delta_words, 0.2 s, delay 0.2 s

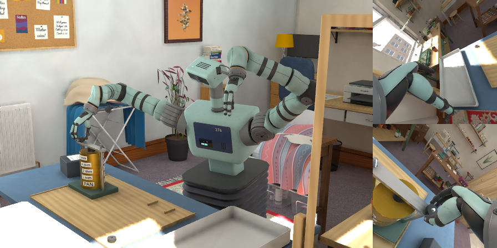R -442 515 1842, 0 100 1, -78 1 -63, 27, tips 13 20 104, 19 59 105, 3 60 105. L 153 324 1536, 0 100 0, 28 0 96, 81, tips 13 10 103, 18 -89 104, 3 -90 105. Base. Camera 1557, 0 24 97, 100 -1 0

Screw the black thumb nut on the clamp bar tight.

R left 2 away 1 ccw 14 open 8t500496500i499504500m500503500 L left 1 B500500500
